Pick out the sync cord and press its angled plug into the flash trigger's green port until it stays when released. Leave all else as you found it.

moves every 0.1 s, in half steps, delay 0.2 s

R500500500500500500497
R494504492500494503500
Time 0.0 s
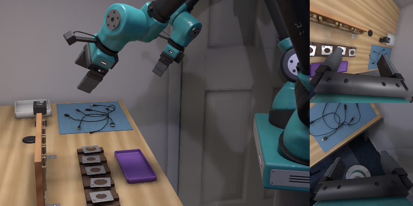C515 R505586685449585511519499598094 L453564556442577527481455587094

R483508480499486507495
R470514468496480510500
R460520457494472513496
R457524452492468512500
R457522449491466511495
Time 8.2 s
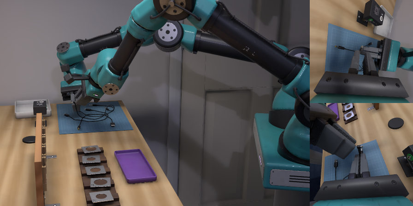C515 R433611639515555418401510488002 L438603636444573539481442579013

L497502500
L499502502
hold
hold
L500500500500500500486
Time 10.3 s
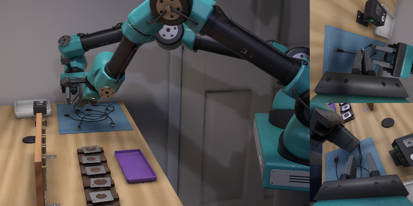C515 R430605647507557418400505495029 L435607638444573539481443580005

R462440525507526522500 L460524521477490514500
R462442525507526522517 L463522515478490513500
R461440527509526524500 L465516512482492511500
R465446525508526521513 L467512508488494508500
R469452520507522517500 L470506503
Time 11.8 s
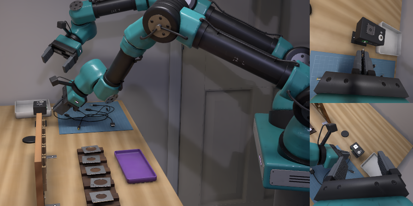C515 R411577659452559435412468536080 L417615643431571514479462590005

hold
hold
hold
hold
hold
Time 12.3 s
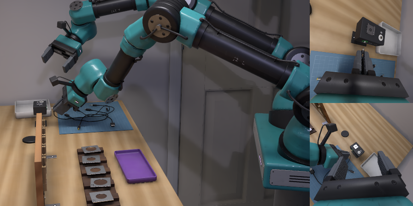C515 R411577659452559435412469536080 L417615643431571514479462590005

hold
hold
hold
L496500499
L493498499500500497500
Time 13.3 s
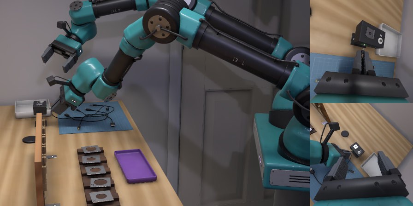C515 R411577659452559435412469536080 L414614643433572514478462590005

L494500498
L493500499
L493500499
L491500498
L489500498
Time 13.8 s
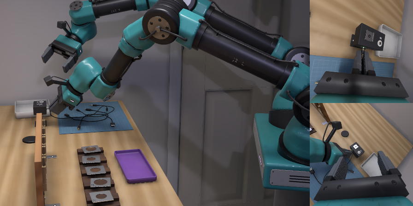C515 R411577659452559435412469536080 L413614643433573515477461589005

hold
L491500498
hold
hold
hold
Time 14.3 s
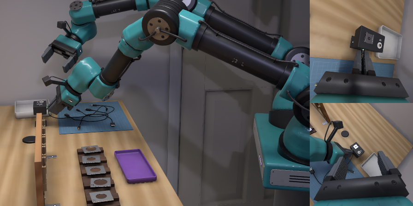C515 R411577659452559435412468536080 L412614642434573515477462589005

L496500499
L497500500
L500500500
hold
hold
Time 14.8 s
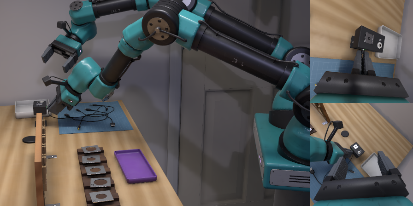C515 R411577659452559435412469536080 L412614642433573515477462589005

L498500499
L498500499500500500513
hold
L497500500
hold
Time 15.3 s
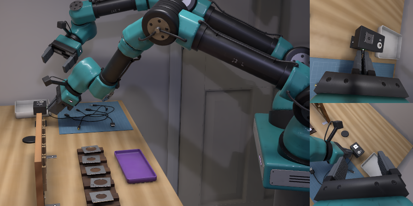C515 R411577659452559435412469536080 L412614642433573515478461590009

L503498500500500500506
L517486499
L531468495500500500511
L535446493
L533434492498500499509
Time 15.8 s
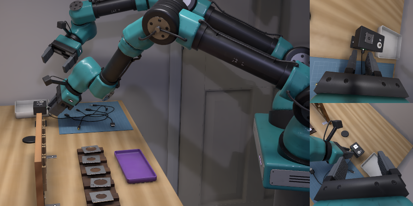C515 R411577659452559435412469536080 L413613642433573515477461589024

L528434493
L521444494500500500503
L514460496
L508476497
L503488497
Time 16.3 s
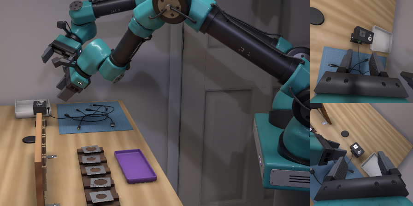C515 R411577659452559435412469536080 L421597640433573515478462590045

L501496498
hold
hold
hold
hold
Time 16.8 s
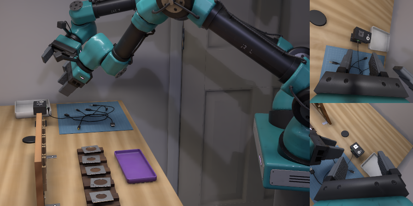C515 R411577659452559435412469536080 L423594640433573514478462590045

hold
hold
hold
hold
hold
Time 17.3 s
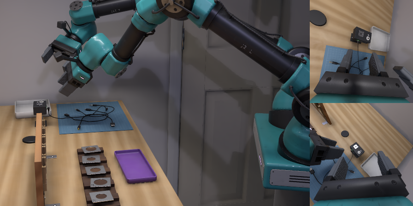C515 R411577659452559435412469536080 L423594640433573514478462590045

done
